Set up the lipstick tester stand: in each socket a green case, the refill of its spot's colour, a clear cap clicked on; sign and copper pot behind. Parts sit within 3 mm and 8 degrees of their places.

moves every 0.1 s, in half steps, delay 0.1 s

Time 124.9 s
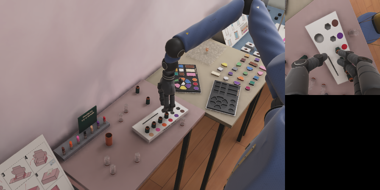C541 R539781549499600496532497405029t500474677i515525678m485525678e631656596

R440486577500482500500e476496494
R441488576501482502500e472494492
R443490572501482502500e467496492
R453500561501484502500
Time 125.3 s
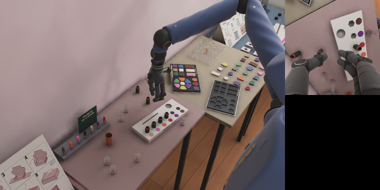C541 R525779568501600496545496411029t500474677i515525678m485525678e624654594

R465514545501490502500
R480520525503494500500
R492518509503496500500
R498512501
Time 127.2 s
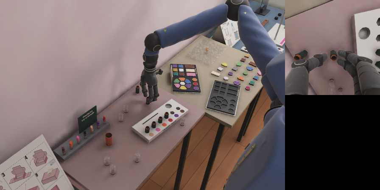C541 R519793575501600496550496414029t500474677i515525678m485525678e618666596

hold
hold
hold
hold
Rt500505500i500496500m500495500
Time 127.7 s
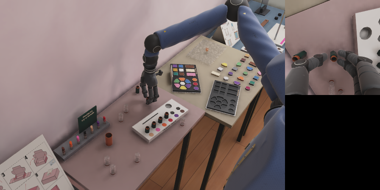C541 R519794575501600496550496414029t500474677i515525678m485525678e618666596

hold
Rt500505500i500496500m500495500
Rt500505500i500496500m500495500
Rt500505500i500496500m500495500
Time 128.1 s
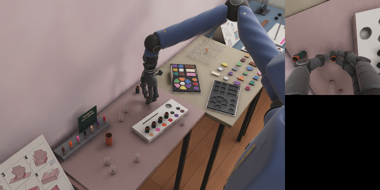C541 R519794575501600496550497414018t500480677i515521678m485520678e618666596

Rt500505500i500496500m500495500
Rt500499500i500496501m500500499
Ri500496500m500500499
Ri500495500
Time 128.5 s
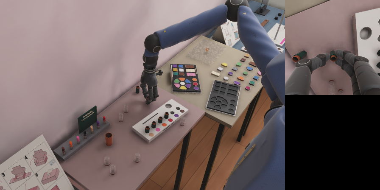C541 R519793575501600496550497414015t500480677i515516678m485519678e618666596

Ri500494500
hold
Ri500494499
Rt500502499i500498499
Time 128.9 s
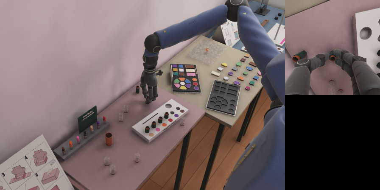C541 R519793575501600496550497414014t500479677i515512679m485519678e618666596

Rt500507498i500495498m500496499
Rt500512495i500491496m500493497
Rt500515494i500488495m500490497
R503488495t500511496i500490496m500493498
R506474492501502502500t500508497i500491496m500495498
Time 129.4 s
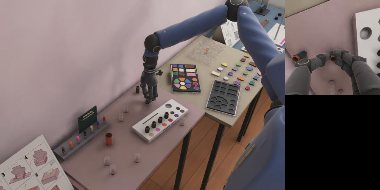C541 R519793575501600496550496414010t500482676i515512678m485516677e619666596

R521462482501506502500m500495498
R547460465500510500500
R566466451499514498500i500492497e556494510
R577472445499516498500t500510496i500491496m500494498e564494511
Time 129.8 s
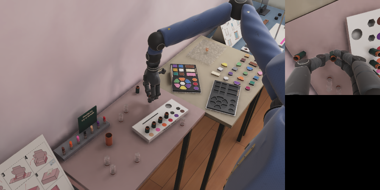C541 R526787570500600497546497411010t500481676i515512678m485516677e628663597

R581476441499518498500t500511496i500490496m500493498e563498509
R582478438499518498500t500513495i500489495m500492497e566500510
R575482444499516498500e559504508
R566488451499514498500t500512495e549506505
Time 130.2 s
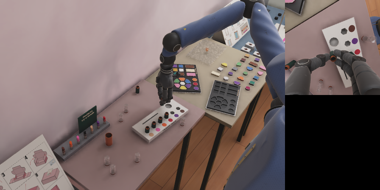C541 R543782559499600497534497406010t500482676i515512678m485516677e641662599

R551496462499510498500
R532508473499506498500
R515514487t500510496i500491496m500494498
R505514493t500508497i500492497m500496498
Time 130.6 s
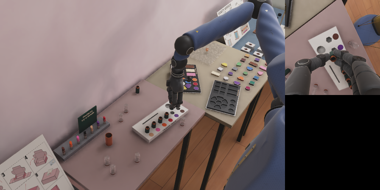C541 R552783552499600497528497404010t500482676i515511678m485516677e646664600

R502508496
R500502497
Rm500495499
hold
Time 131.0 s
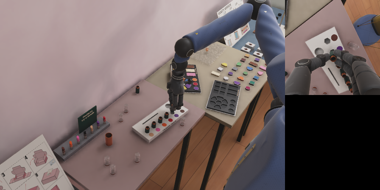C541 R552785552499600496528497404010t500482676i515512678m485517677e645665600

hold
hold
hold
hold
R502500496499504498500
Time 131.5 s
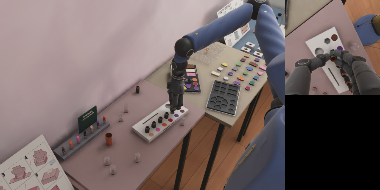C541 R552785552499600496528496404010t500482676i515512678m485517677e645665600

R502504496496508495500
R502506496495510494500
R500508497
R500508497
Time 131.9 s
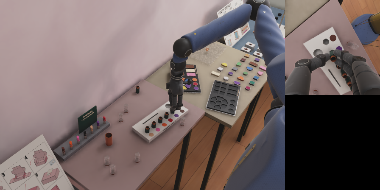C541 R552786552502600493523493403010t500482676i515512678m485517677e644666600

R500508497
R500508497
R502508499
R502508499
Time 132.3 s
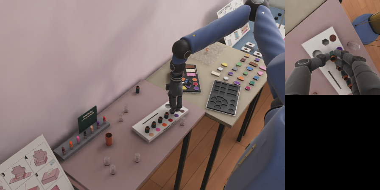C541 R552789552502600493523493403010t500482676i515512678m485517677e643667600

R500508497
R500508497
R500508497
R500506497
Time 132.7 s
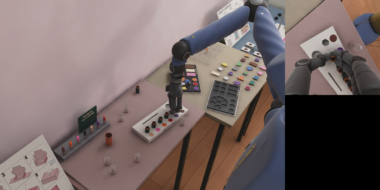C541 R552791552502600493523493403010t500482676i515512678m485517677e643668601

hold
R500498497t500509497i500490497m500493498
Ri500490496m500493497
hold
Rt500510496
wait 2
Rt500508497i500492497m500495498
Rt500503499i500496499m500498499
Rt500499500i500501500m500501500
Rt500498500i500502500m500502500
Rt500497500i500503500m500503500
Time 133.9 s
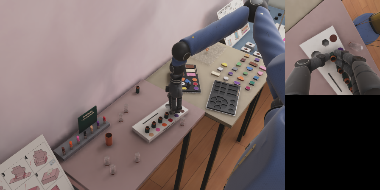C541 R552791552502600493523493403014t500480676i515514678m485518677e643669601

Rt500496500i500504500m500504500
Rt500493500i500513499m500508500
Rt500496500i500514499m500509501
Ri500513499m500509501
Ri500503501m500501501
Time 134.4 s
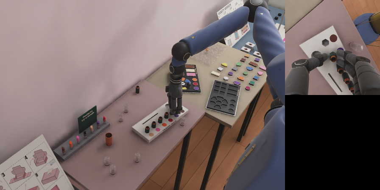C541 R552791552502600493523493403029t500474676i515525677m485526677e643669601

R500494497i500498501
R500482497m500497500
R502466499
R488454510500508500500
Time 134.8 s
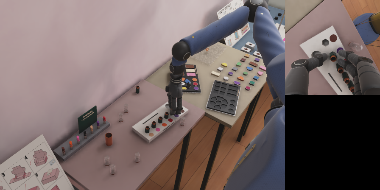C541 R552789552502600493523493403029t500474676i515526678m485526678e644667600

R469452529500516500500
R450464546502524499500e483486496
R439480558503532500500e472492495
R436490560503536500500e469498498
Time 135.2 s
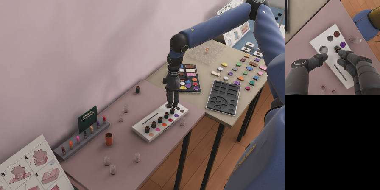C541 R545782559501600493510493401029t500474676i515525678m485526678e641664599

R440490559503536500500e470504499
R443490556504536502500e469504498
R445490552504536502500e469506498
R443490551504536502500e466506497
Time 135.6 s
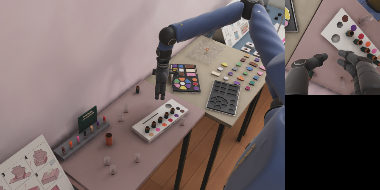C541 R532780572500600495483495402029t500474676i515525678m485526678e634664598

R445490552503538503500e465506496
R443492554503538503500e461504494
R443490554504536502500
R440492556503536500500
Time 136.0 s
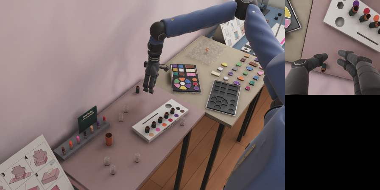C541 R521779582498600496460495408029t500474676i515525678m485526678e628664598

R437496559503534500500
R446508551504528502500
R460516537504522502500
R477520519503514503500e477518498
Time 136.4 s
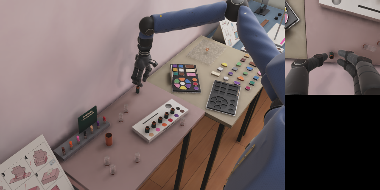C541 R508780595497600498438497422029t500474676i515525678m485526678e616667595

R489518509501508502500e486512499
R498512501501504502500
R500508497
hold
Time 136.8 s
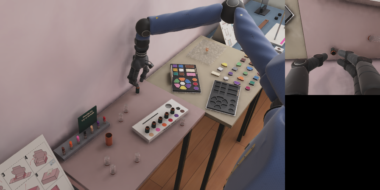C541 R505784598497600498434496425029t500474676i515525678m485526678e614669595

R500500497
hold
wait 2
R499512496
R499526496
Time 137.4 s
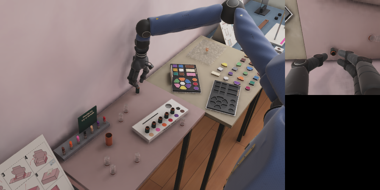C541 R505785598496600498434496425029t500474676i515525678m485526678e614669596

R502534496
R500530497
R502524496
R500516497
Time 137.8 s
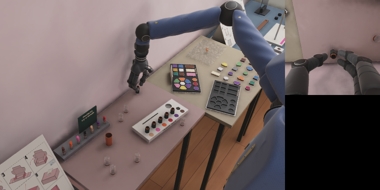C541 R505792597496600498434496425029t500474676i515525678m485526678e613674596

hold
R500498497
hold
hold
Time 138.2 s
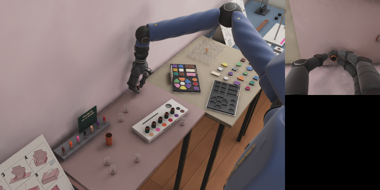C541 R505794597496600498434496425029t500474676i515525678m485526678e613674596

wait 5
Rt500504500i500495500m500495500
hold
Rt500504500i500495500m500495500
Rt500504500i500495500m500495500
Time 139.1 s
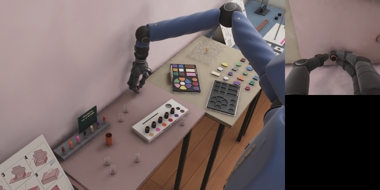C541 R505794597496600498434496425021t500478676i515521678m485521678e613674596

Rt500504500i500495500m500495500
Rt500504500i500495500m500495500
Rt500501501i500494500m500495500
Rt500499500i500494500m500498500
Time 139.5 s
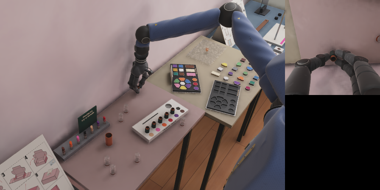C541 R505794597496600498434496425014t500481677i515517679m485517678e613674596

R502496499i500493500m500500499
Ri500493499
Rt500502500i500497499m500499500
Rt500507498i500494497m500495499
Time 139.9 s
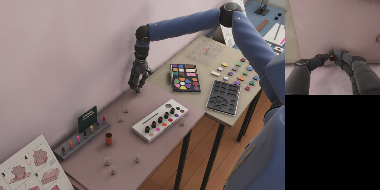C541 R505793598496600498434496425014t500478677i515513679m485516678e613674596

Rt500512495i500491495m500491497
Rt500515494i500488494m500489496
R502488496500498500500t500512495i500490495m500492497
R508470491500494500500t500509497i500491497m500494498
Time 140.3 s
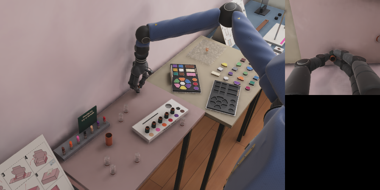C541 R505794598496600498434496425010t500481676i515512678m485513677e613674596

R527460479500486500500i500492497m500495498e521474500
R554464462500476500500e545476506
R571474450500468500500e559484510
R577482448500464500500t500511496i500490496m500493498
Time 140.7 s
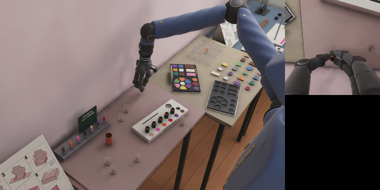C541 R515787591496600498447496415010t500480676i515512678m485514677e623669598

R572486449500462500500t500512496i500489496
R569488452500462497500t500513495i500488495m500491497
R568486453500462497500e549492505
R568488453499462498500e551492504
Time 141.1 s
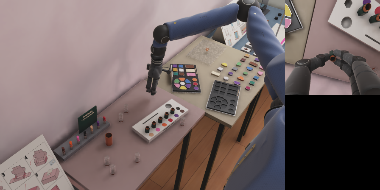C541 R530784581497600498472497404010t500481676i515512678m485513678e635667599

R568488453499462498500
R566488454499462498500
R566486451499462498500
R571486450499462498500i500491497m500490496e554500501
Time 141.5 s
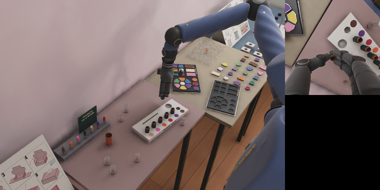C541 R544782572498600497499497400008t500481676i515510677m485514678e647666600

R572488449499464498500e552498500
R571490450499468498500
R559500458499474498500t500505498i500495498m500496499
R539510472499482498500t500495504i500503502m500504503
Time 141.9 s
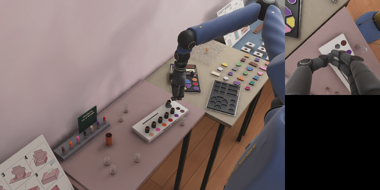C541 R557781563498600497520497402000t500491672i515504675m485505674e656666600

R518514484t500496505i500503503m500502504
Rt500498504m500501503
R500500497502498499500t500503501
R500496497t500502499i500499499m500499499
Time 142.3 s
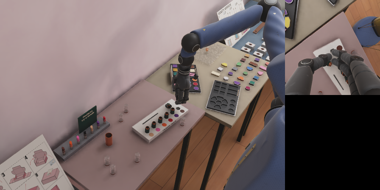C541 R561783561499600496526496404000t500488677i515507678m485507678e659668601

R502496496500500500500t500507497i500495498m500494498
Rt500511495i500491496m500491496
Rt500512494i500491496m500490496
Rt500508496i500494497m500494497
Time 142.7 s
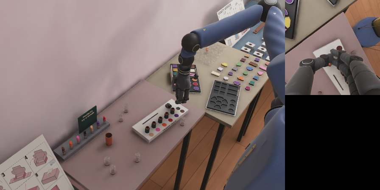C541 R561783561499600496526497404000t500492675i515504677m485504677e659668601

R500496497502496499500t500504498i500498499m500498499
R499492496505490496500t500492500i500510500m500510500
R496490495509482492500t500482501i500519501m500519501
R490488495512474490500t500480502i500516501m500516501
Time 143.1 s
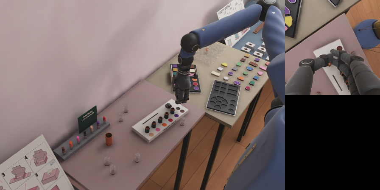C541 R561783561501600498531498405000t500489675i515508677m485508677e657667601

R488490495514468488500i500516501m500516501e434458488
R488492495514468488500e429442479
R488492495512468487500e427444476
R489492496514466486500e429460479
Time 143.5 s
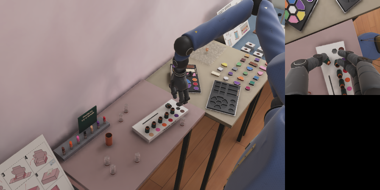C541 R558781561510599510554503416032t500472677i515526678m485526678e639655596

R490496495515466487500e430460476
R490498495514468488500e426448466
R489496493514468488500e428450464
R489494493515466487500e433468471
